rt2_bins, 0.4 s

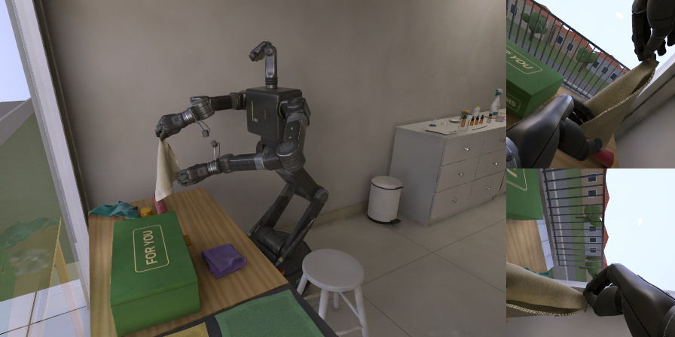R 601 10 1094, 21 -74 -64, 98 16 14, 0, tips 15 50 121, 22 54 125, 3 56 126, -13 49 122, -27 51 109. L 543 30 920, 32 -89 -34, -94 -34 0, 36, tips 15 -22 124, 21 -72 126, 4 -72 125, -12 -73 121, -28 -75 109. Base. Camera 1001 1274 1419, -53 -77 -35, -82 57 -1

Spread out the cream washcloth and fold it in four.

0 128 128 128 128 128 128 255 128 128 128 128 128 128 128 128 128 128 128 128 128 128 128 128 128 128 128 128 128 161 128 127 128 128 129 128 128 129 128 128 129 128 128 129 128 128 128 128
